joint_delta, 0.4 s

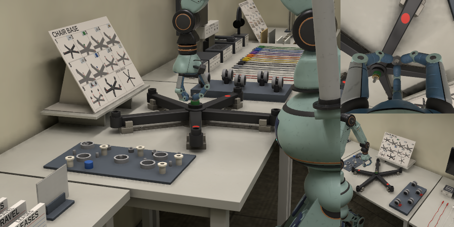R joints -2 20 128 0 25 -15, 356 15 118, -1 0 -100, 96 30 -1, 19, tips 0 -19 132, 15 8 131, -15 8 131. Torso joints 285. Base. Camera -206 1663 582, 34 -90 -28, -94 -35 -2

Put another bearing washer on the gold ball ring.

R635511443511550356485t500502499i498498498m502499498 B500500500
